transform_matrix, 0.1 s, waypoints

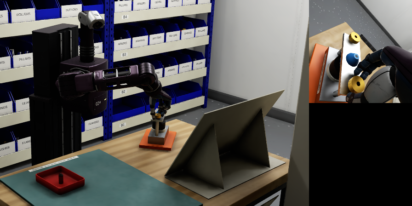R 488 -229 126, 0 1 -100, 22 98 1, 30, tips 13 18 104, 20 60 105, 6 60 105, -8 34 55, -18 32 50. Base. Camera 1176 -1876 759, -37 87 -31, 91 40 4
matrix: -0.975 0.220 0.001 0.488 0.220 0.975 0.006 -0.229 0.000 0.006 -1.000 0.126; gripper: 0.030; thumb: 0.013 0.018 0.104; index: 0.020 0.060 0.105; middle: 0.006 0.060 0.105; ring: -0.008 0.034 0.055; little: -0.018 0.032 0.050
base: 0.000 0.000 0.000

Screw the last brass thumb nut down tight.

matrix: -0.978 0.208 -0.001 0.488 0.208 0.978 0.004 -0.229 0.002 0.004 -1.000 0.126; gripper: 0.031; thumb: 0.013 0.017 0.104; little: -0.017 0.032 0.048
